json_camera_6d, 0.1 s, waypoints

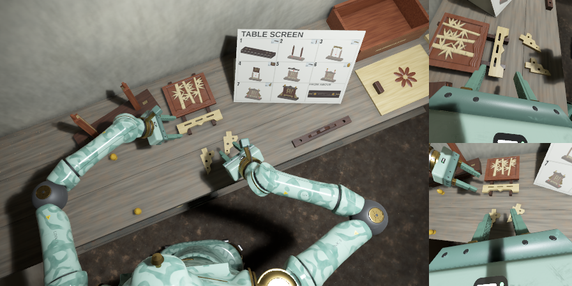R 48 23 1064, -41 -37 84, 81 -57 15, 42. L -141 -56 1182, 66 -5 75, 35 90 -25, 61. Base. Camera 1212, 0 -26 -96
{"right": {"position": [0.048, 0.023, 1.064], "rotation": [-0.419, -0.738, -0.529, 0.809, -0.568, 0.150], "gripper": 0.042}, "left": {"position": [-0.141, -0.056, 1.182], "rotation": [0.664, -0.429, -0.612, 0.351, 0.902, -0.252], "gripper": 0.061}, "base": [0.000, 0.000, 0.000]}

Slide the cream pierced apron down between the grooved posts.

{"right": {"position": [0.047, 0.023, 1.064], "rotation": [-0.419, -0.742, -0.523, 0.809, -0.566, 0.156], "gripper": 0.042}, "left": {"position": [-0.128, -0.056, 1.227], "rotation": [0.659, -0.428, -0.619, 0.350, 0.902, -0.251], "gripper": 0.061}, "base": [0.000, 0.000, 0.000]}
